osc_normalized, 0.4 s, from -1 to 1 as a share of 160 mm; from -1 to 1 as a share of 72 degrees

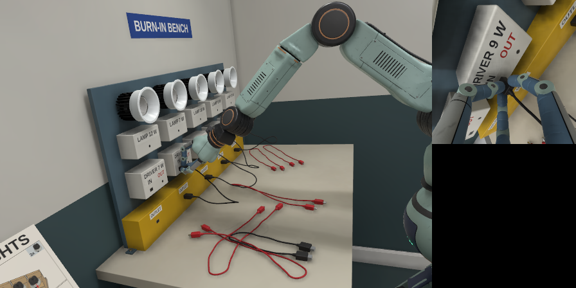R 698 76 962, 81 -6 -58, -58 4 -81, 13, tips 0 -7 142, 18 5 145, -17 6 146. Base. Camera 180 926 1298, 41 -87 -27, -91 -39 -13

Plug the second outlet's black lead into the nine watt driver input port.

[-0.025, 0.001, 0.009, 0.000, 0.000, 0.000, 0.56, 0.000, -0.083, 0.023, 0.036, 0.036, 0.010, -0.043, 0.036, 0.005, -0.002, 0.000, 0.000]
